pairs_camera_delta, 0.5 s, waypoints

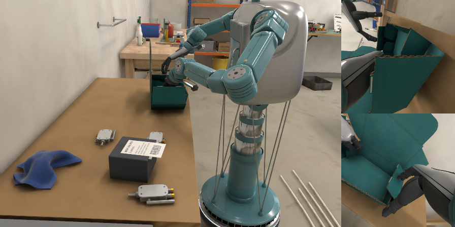R 23 -209 1420, -5 95 30, -100 -4 -6, 96, tips 15 -12 123, 21 98 126, 4 106 126. L -45 -70 1232, -57 76 30, 4 40 -92, 0, tips 16 -41 124, 21 -53 125, 4 -51 125. Base. Camera 1331, 2 -92 -40

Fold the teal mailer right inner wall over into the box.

R: position x=-1 y=+26 z=+4 rotation rx=+5.1 ry=-4.9 rz=+12.4 thumb thumb_x=+0 thumb_y=+2 thumb_z=+1 index index_x=+0 index_y=+2 index_z=+0 middle middle_x=+0 middle_y=+0 middle_z=+0 | L: position x=+1 y=+5 z=+2 rotation rx=-0.1 ry=+0.3 rz=-0.8 thumb thumb_x=+1 thumb_y=-27 thumb_z=-13 index index_x=-2 index_y=+20 index_z=-11 middle middle_x=+1 middle_y=+9 middle_z=-4 | base forward=+0 left=+0 turn_left=+0.0
